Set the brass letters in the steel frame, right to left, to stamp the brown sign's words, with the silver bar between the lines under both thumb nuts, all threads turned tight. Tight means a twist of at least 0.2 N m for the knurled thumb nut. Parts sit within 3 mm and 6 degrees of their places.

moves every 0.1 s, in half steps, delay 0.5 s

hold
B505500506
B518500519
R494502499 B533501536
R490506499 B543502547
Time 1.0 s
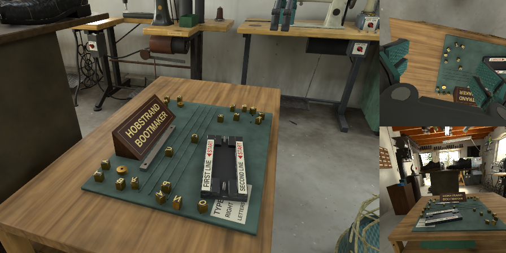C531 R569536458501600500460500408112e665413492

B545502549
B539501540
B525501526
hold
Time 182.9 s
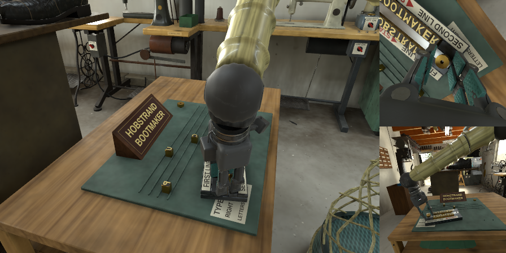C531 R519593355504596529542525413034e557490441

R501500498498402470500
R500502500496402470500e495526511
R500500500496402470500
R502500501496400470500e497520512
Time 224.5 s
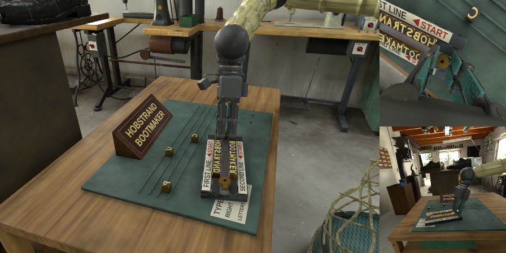C531 R525593404497596471510530595024e579515527

R502502501496600468500e499484496
R502502501496598468500e499488496
R502502501496600470500e499488496
R502500501498600470500e499490498
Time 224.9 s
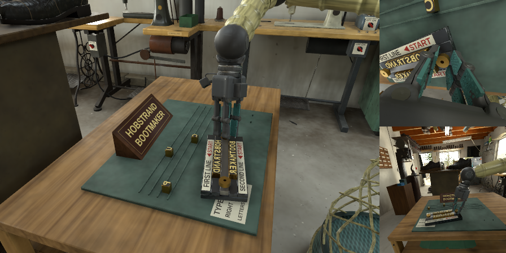C531 R525593404497595470582519553024e579513526

R502500501496598468500
R500500500496598468500e499482496
R500500500496600468500e499484496
R500500500496598470500e499486496
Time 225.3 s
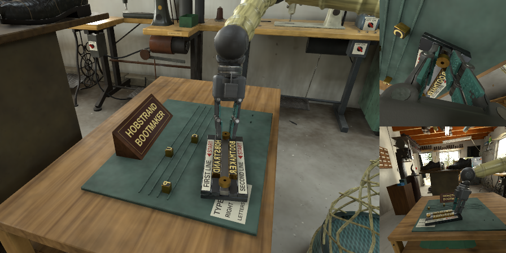C531 R525594404497595470598498483024e579509526

R500500500496598470500e499484496
R500500500496600470500e499484496
R500500500496600470500
R502500501496600470500e500480494
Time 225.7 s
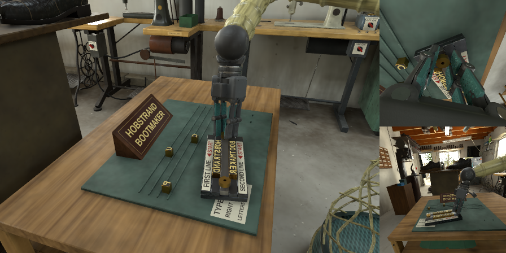C531 R525594404497596471558478422024e578506525

R502500501496598468500
R501500502496598468500e500482494
R502500501498598470500e500480494
R502500501498598470500
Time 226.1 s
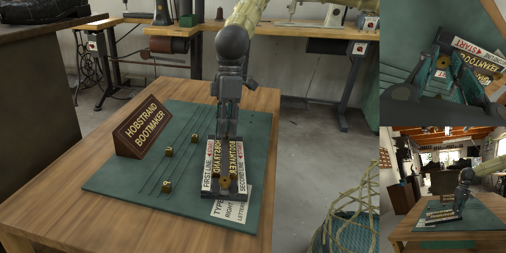C531 R525594404497596471485470406024e578502523

R502500501496600470500e499474489
R502502501496600470500
R502502501498572477500e498482491
R502500501499532487500
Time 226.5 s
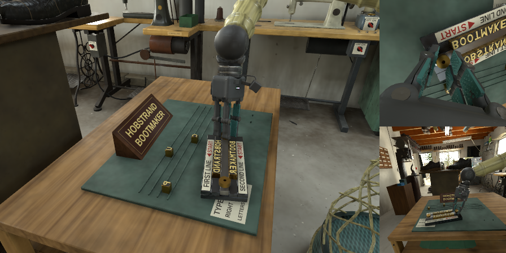C531 R525593404497595470420480443024e578498522

hold
R502500501500500500500
hold
R502500501500498500511
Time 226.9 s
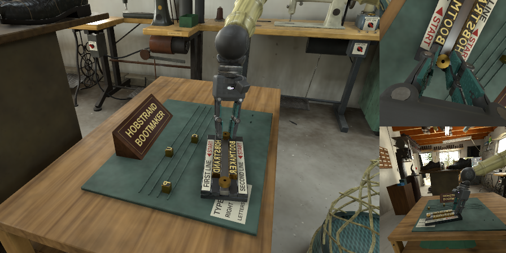C531 R525594404496595470401500511023e578492520

R502500501502474507500
R500500500503434519500e500518506
R501500498505408528500e501530513
R500500500504402530500
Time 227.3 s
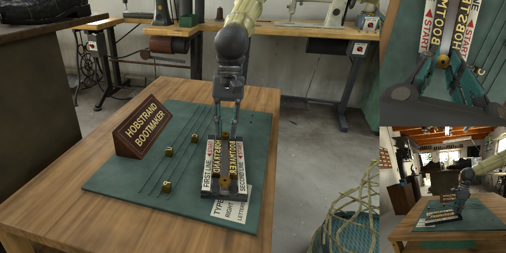C531 R525594404497595470402502519023e578492520

R500498500502402530500e501526511
R500500500504402530500e501530511
R500502500504402530500
R500500500504402530500e500522506
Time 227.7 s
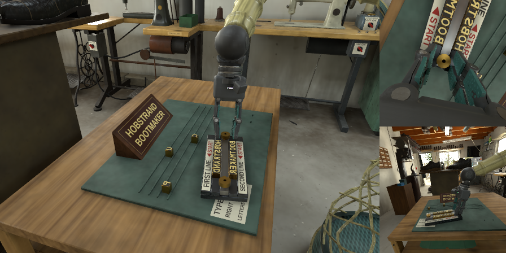C531 R525594404497596471401493487034e578496521

R501498498504400530500
R500500500504400530500e501518504
R498500499504402530500e501518504
R501500498504402530500e500524506
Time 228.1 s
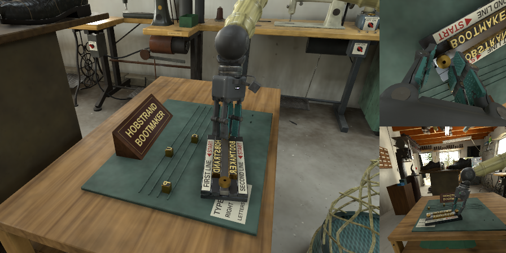C531 R525594404497596471439475425034e578501523

R501500498504400530500
R500502500502400530500e501518504
R500498500502402530500e503516505
R500500500504402530500e501518504
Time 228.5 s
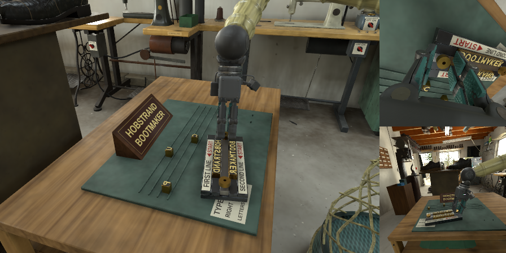C531 R525594404497596471512471405034e578505524

R500500500504402530500
R501500498504402530500e499514502
R501500498504402530500
R500500500504402530500e501512502
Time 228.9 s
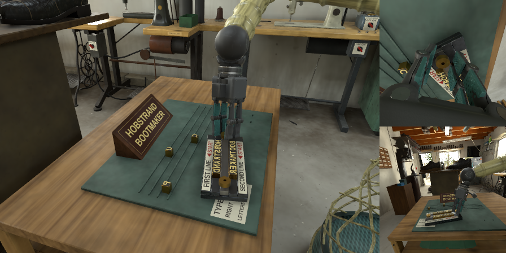C531 R525594404497596471572482433034e578508525

R500500500504400530500e501514502
R502500501504400530500e501514502
R500498500502402530500e501508502
R501500498502402530500e501510502
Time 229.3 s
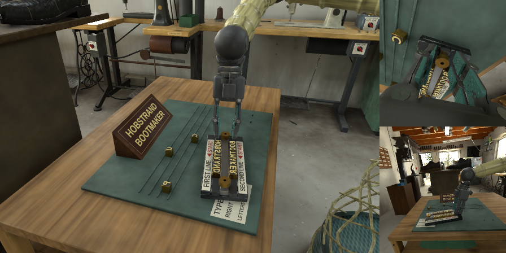C531 R525594404497596471600506508034e579511526

R500500500504402530500e500510500
R502500501504400530500e499514502
R500498500504402530500e501512502
R501500498504402530500
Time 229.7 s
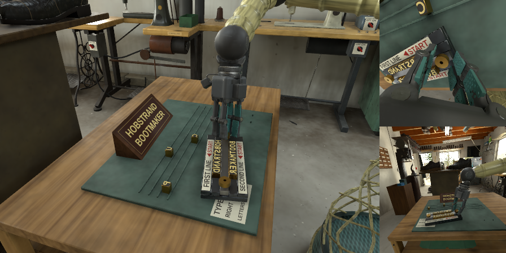C531 R525594404497596471565524572034e579514527

R502504499504402530500e499512498
R498496499502402530500
R500500500502430521500e500510500
R500500500502470509487
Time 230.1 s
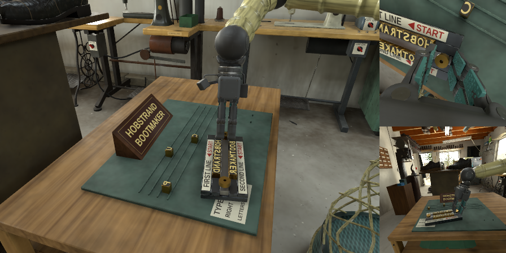C531 R525593404497596471493529595034e579516527

R500500500500522492500
R500498500498570479500e499492498
R501500498497594472500e500494500
R500500500496600470500e500494500
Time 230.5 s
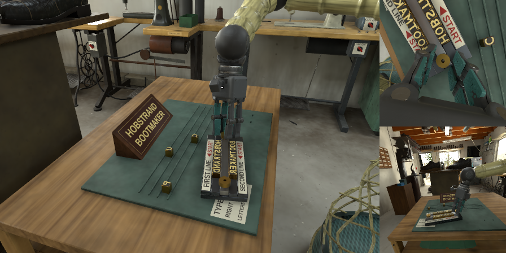C531 R525594404497596471433520572034e579517527

R500500500496598470500e500494500
R500502500496598470500
R500502500496598470500e500494500
R500502500496600470500
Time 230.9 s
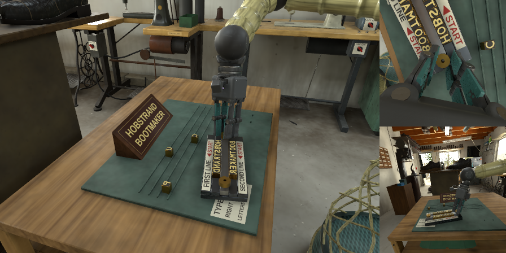C531 R525594404497596471450524583024e579516527

R500502500496600470500e500494500
R502502501498600470500
R502502501496598468500e499488496
R502502501496598468500e500496500
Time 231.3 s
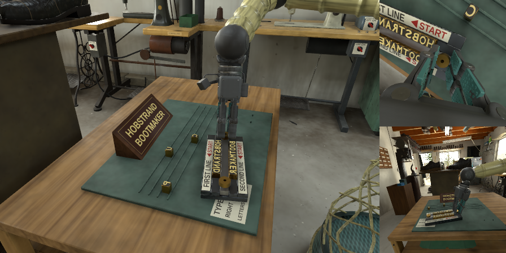C531 R525593404497596471524529593024e579514527

R502502501496598470500
R502502501498600470500e499488498
R502502501498600468500
R502502501496598468500e499486496
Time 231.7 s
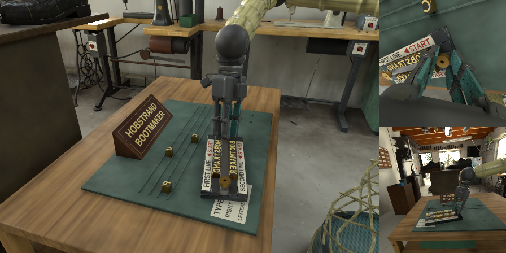C531 R525593404496596471585518549024e579512526

R502500501496598470500e501488498
R502500501496600468500
R502500501496600468500e499482496
R502500501496598470500e499488496
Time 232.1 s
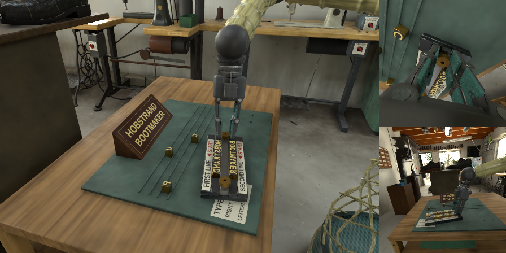C531 R525594404496596471597497478023e579509526

R500500500496598470500e499486496
R499500502496598468500e499484496
R501500502496600468500e499484496
R501500502496600470500
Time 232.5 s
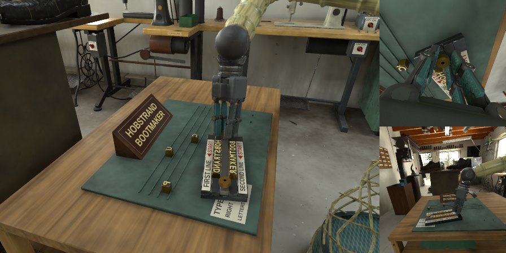C531 R525594404497596471562479425024e578507525

R501500502496600470500e500480494
R501502502498598468500
R501502502498598468500e498480491
R502502501498598470500
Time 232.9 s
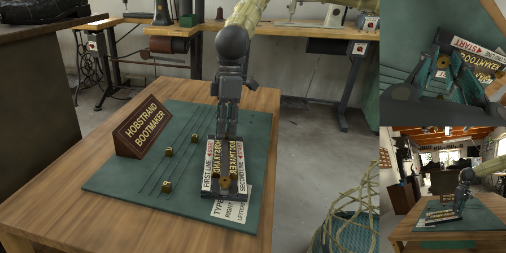C531 R525594404497596471481471406024e578503524

R502502501496600470500e500476492
R502500501496596470500e500478492
R502500501498566479500
hold
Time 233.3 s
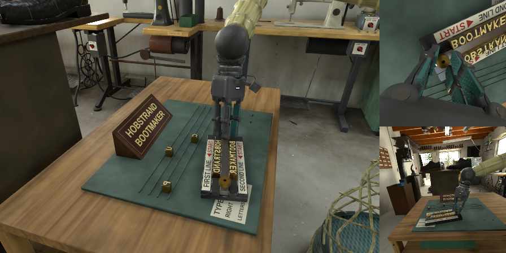C531 R525594404497595470423479439024e578499522

hold
R502500501502500499500
hold
hold
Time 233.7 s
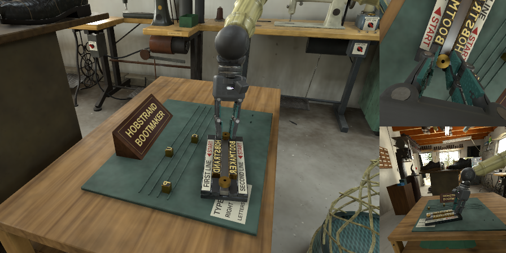C531 R525594404497595470401501513023e578493520

R502502501501456513511e502516509
R502502501503414526500e502530515
R502502501504398530500
R500500500504398530500e501526511
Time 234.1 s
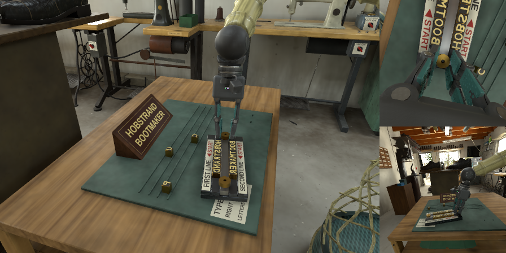C531 R525594404497596471402503520023e578492520

R500500500504398530500e501528511
R500500500504398530500e501528511
R500500500504398532500
R501500498504400530500e500520506
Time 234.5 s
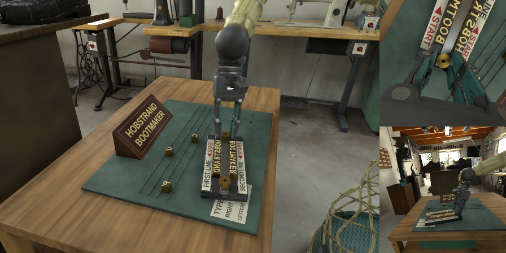C531 R525594404497596471402490480034e578496521

R501498498504400530500e500524506
R500500500504400530500
R500500500504402530500e501516504
R501500498504404530500
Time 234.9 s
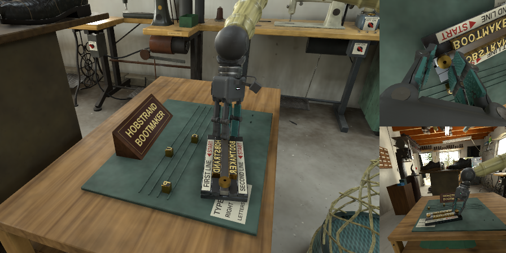C531 R525594404497596471447474419034e578501523

R500502500502404530500e501520504
R498498499502402530500e501520504
R500500500505404528500e501516504
R500500500505404528500e499516502
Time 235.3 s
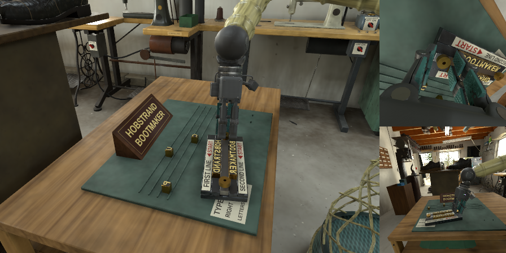C531 R525594404497596471523472407034e578505525

R501500498504402530500
R501500498502402530500e501510502
R502500499502404530500e501514502
R500500500504404530500e501518504
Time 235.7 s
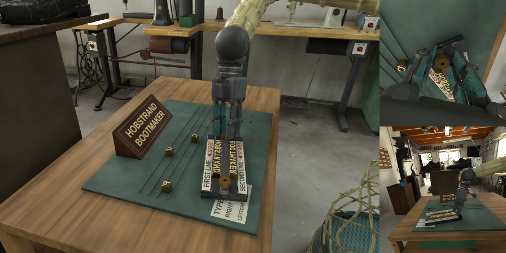C531 R525594404497595470583486446034e579509526

R500498500504404530500
R501500498505404528500e501512504
R500500500502404530500
R500500500502402530500e503512505
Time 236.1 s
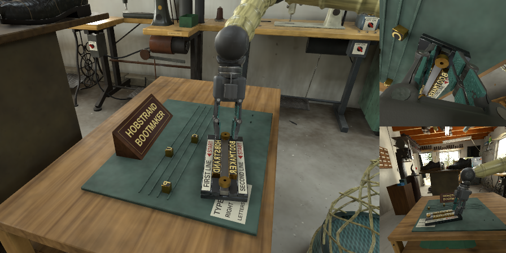C531 R525594404497596471599508515034e579512526

R502500501504402530500e501514502
R501500498504404530500
R500500500505404528500e499508498
R500500500505404528500
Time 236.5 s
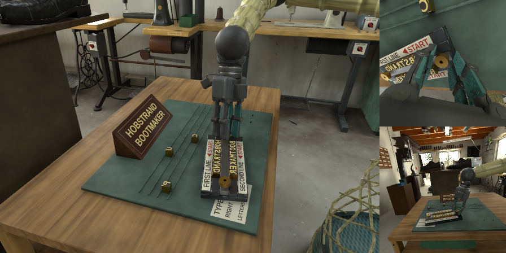C531 R525594404497596471560525576034e579514527

R500500500502402530500e503512505
R501498498502424523500
R501502498501464511500
R500502500499514496482e501504498
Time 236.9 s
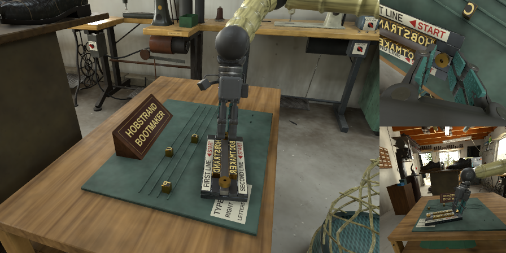C531 R525594404497596471498529596034e579516527

R500500500499562481500e500500500
R500500500497590472500
R500498500496600470500e500486500
R502498501496602470500e503494505
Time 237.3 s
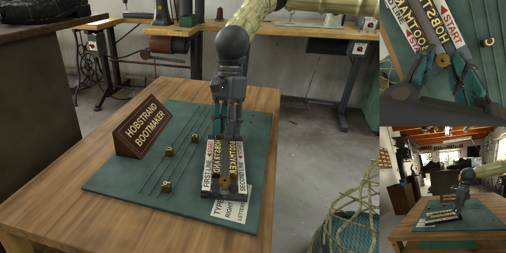C531 R525594404497596471434520573034e579517527

R501498502496602470500
R501498502496600468500e501492498
R501498502496602468490e502494501
R501498502496602468500e500494500
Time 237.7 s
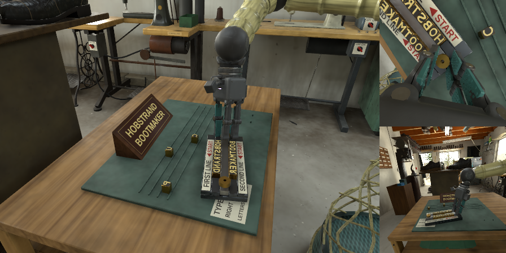C531 R525594404497596471475527593024e579516527

R501498502496600468500
R501498502498600468500e499488498
R501498502498600468500
R501498504499600466500e499482496
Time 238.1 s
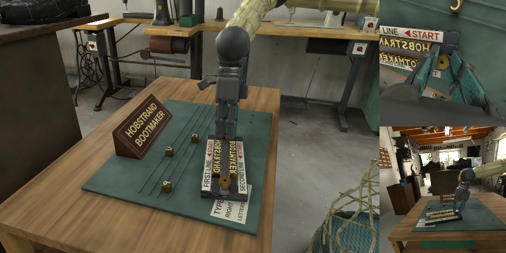C531 R525594403497596471551527582024e579515527

R501498504497602466500e499484496
R503500505496602468500e501486498
R503498503496602468500e501484498
R503498503497602466500e499490498
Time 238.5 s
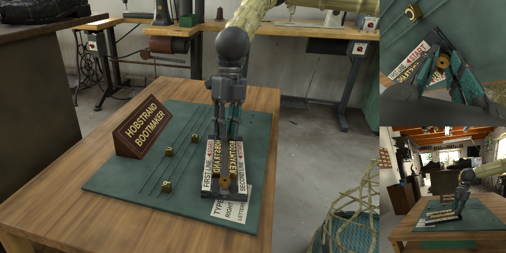C531 R525594403496595470594514532023e579513526

R501498502495602465500
R501498502494602467500e501486498
R501498502494604467500
R503498503497604466500e501486498
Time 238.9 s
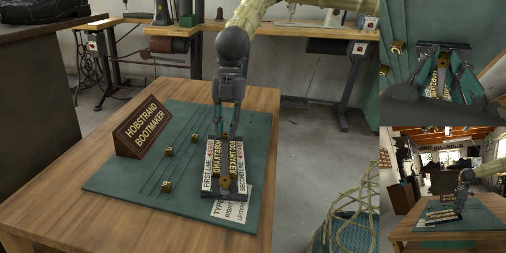C531 R525594404495595471586489451023e579508525

R503498503497604466500
R503498503495606465500e501480496
R503498503495606465500e501482496
R501496504496592470500
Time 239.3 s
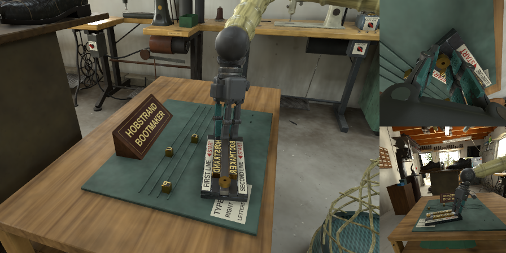C531 R525594404496596471536474410024e578506525

R503498503498550483500
Re503500505
R503496505499508498500
hold
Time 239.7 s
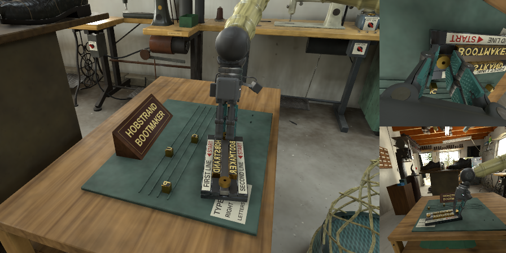C531 R525594403496596471452473417024e578501523

hold
R503496503497544487500e502486499
R503496503497584474500e502480499
R503496505496602470500
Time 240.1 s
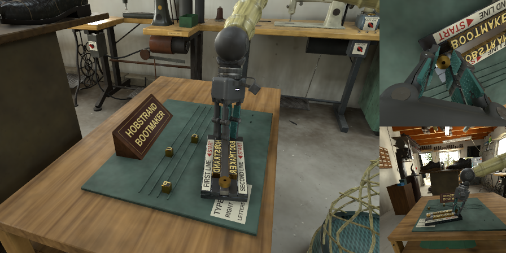C531 R525594403497596471427478435023e578500522

R505496504496602468500e502470492
R503496503497584472500e502480494
R504494501498548485500
hold
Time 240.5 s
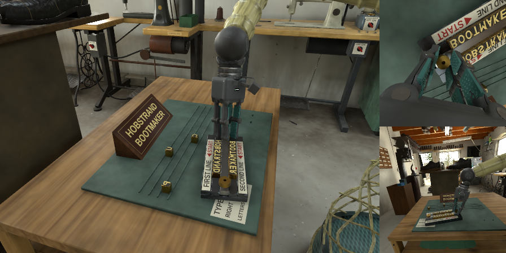C531 R525594403497596471414483453024e578499522

R503496503
hold
R503496503501502498511
hold
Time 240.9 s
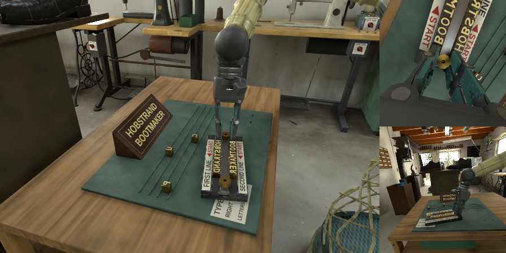C531 R525594404497595470401501513023e578494520

hold
hold
hold
R501500498
